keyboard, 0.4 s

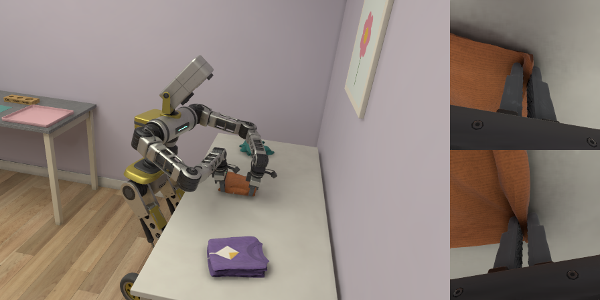R 68 934 1580, 17 98 14, -15 17 -97, 8. L 209 934 1557, -11 98 19, -17 17 -97, 7. Base. Camera 1735, 3 41 91, 100 -8 0

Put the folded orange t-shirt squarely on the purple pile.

R> r2 w5 x8 L> d1 r1 w5 x7
